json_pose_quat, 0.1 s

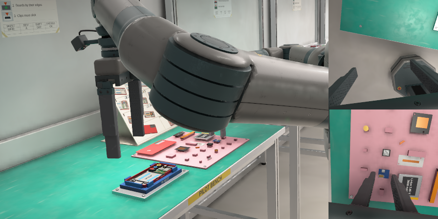R 472 -448 38, 0 0 -100, 93 -37 0, 38. L 529 320 247, 0 0 -100, 0 -100 0, 128. Camera 233 1052 476, 27 -94 -22, -96 -27 -7
{"right": {"position": [0.472, -0.448, 0.038], "rotation": [0.000, -0.827, -0.562, -0.001], "gripper": 0.038}, "left": {"position": [0.529, 0.320, 0.247], "rotation": [0.001, -1.000, 0.000, 0.001], "gripper": 0.128}}

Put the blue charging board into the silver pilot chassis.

{"right": {"position": [0.472, -0.448, 0.034], "rotation": [0.001, -0.825, -0.566, -0.001]}, "left": {"position": [0.528, 0.320, 0.247], "rotation": [0.000, -1.000, 0.000, 0.002]}}
